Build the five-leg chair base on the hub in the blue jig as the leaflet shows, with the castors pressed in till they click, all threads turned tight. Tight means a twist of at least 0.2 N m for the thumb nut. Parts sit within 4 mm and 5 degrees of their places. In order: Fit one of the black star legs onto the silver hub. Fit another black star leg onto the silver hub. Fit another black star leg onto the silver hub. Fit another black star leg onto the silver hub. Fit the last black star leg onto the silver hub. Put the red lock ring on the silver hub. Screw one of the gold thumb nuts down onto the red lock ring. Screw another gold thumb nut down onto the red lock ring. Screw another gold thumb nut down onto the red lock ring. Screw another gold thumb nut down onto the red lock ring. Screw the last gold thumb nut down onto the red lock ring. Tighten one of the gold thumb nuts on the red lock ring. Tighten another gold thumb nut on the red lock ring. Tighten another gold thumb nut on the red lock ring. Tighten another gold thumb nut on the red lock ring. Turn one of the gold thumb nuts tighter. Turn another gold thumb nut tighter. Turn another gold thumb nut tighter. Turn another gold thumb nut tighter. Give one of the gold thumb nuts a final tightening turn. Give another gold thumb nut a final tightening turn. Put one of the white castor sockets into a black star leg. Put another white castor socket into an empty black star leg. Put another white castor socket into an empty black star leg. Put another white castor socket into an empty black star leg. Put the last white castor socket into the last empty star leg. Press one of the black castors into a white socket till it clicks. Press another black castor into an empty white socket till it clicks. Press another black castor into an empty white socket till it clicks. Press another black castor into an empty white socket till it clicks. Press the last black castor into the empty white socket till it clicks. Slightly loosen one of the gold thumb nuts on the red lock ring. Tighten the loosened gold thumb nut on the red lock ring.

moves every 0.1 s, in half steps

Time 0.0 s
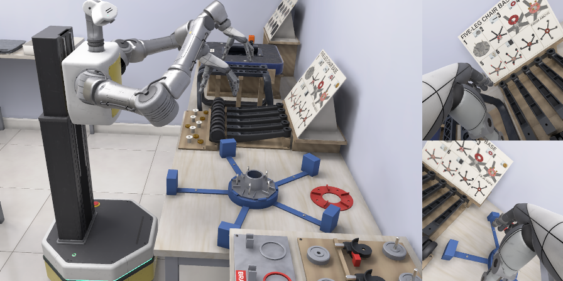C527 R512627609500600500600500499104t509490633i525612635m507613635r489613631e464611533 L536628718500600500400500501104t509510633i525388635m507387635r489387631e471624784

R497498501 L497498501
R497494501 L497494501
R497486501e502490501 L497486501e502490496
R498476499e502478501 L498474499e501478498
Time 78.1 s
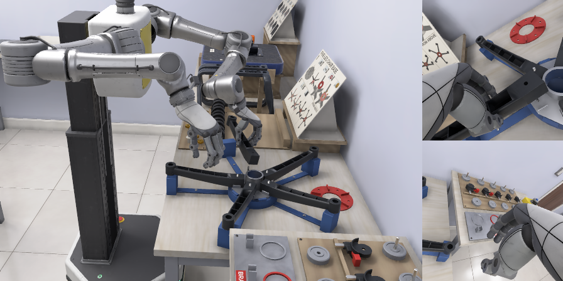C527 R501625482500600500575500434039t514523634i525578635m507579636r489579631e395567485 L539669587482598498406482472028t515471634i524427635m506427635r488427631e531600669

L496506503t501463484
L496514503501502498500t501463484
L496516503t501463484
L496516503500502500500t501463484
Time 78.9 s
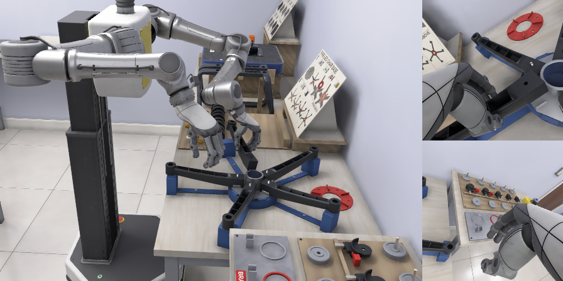C527 R501625482500600500575500434039t514523634i525578635m507579636r489579631e395567485 L538674587482598499405483474028t515471634i524427635m506427635r488427631e531603668

Lt500463485
L496500500t500463485
L496500500t500463485
L495500502t500463485
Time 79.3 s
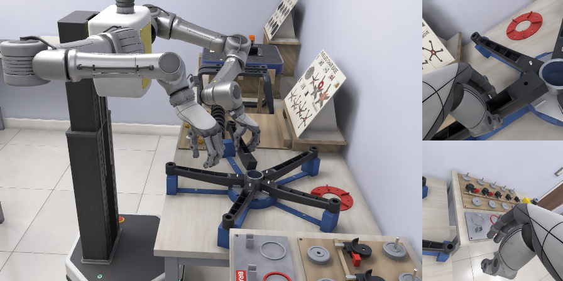C527 R501625482500600500575500434039t514523634i525578635m507579636r489579631e395567485 L537675586482598499405483474028t515471634i524427635m507427635r488427631e531603668

L495500502502500492500t500463485
L493500501504500484500t500463485
L488500500505500478500t500463485
L487500499506500476500t500463485r501506498
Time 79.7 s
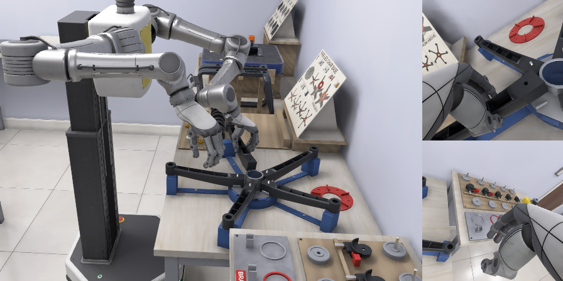C527 R501625482500600500575500434039t514523634i525578635m507579636r489579631e395567485 L537676586492600501404493474028t515471634i524427635m507427635r488427631e530604665

L491500500504500484500t500463485
Lt500463485m500512495
Lt500463485
L498496504t500463485
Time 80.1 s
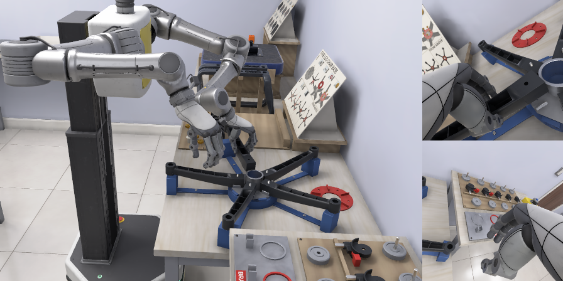C527 R501625482500600500575500434039t514523634i525578635m507579636r489579631e396567485 L536676586499600503403500474028t515471634i524427635m507427635r489427631e529604663

Lt500463484
L497502501t500463485
L499506502502500501500t500463485
L498508504t500463485e498502492
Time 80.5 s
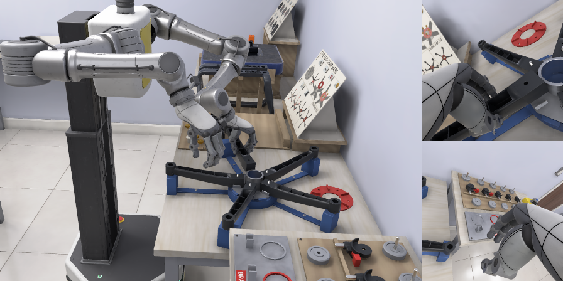C527 R501625482501600500575500434039t514523634i525578635m507579636r489579631e396567485 L536677586499600504403500474028t515471634i524427635m507427635r489427631e529604662

L498508504t500463485e498502495
L499506502t500463485e498502495
Lt500463485e498500495
Lt500463485
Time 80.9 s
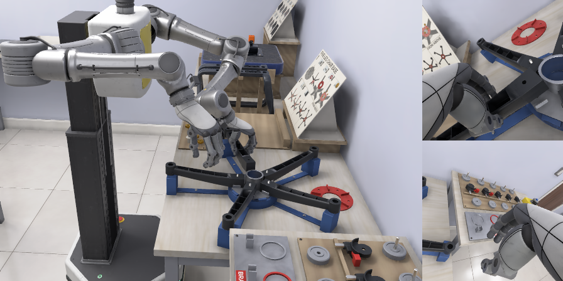C527 R501625482501600500575499434039t514523634i525578635m507579636r489579631e396567485 L536678587499600504403500474028t515471634i524427635m507427635r489427631e529604662

Lt500463485
L497498501t500463485
L498494499506498501500t500463485
L501490498512498502500t500463485
L499488497514500503500t500463485
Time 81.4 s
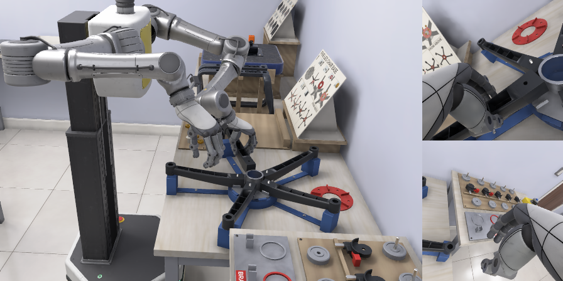C527 R501625482500600500575500434039t514523634i525578635m507579636r489579631e396567485 L536678586498600506404500473028t515471634i524427635m507427635r489427631e529604660

L498488499513500505500t500463484
L497498501t500463484
L498508504t500463485
L498508504t500463485
